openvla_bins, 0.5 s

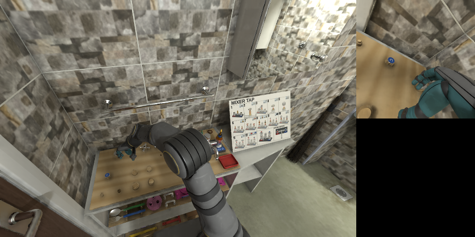R -255 195 704, 0 78 63, -97 -16 20, 52, tips 13 7 105, 20 71 106, 5 71 105. Camera 667, 0 -78 -63

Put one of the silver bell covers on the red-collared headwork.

123 132 130 128 128 128 165 128 128 128 128 128 128 128 128 128
